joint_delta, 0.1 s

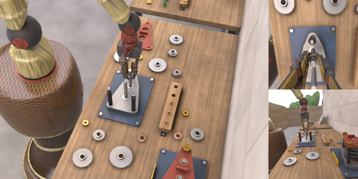R joints 5 -4 38 115 0 31 -76, 423 -34 968, 0 0 -100, 94 -34 0, 25. Torso joints 263. Camera 385 -898 2018, 4 59 -80, 100 -6 0

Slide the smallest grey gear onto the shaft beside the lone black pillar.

R499535533490500439501491
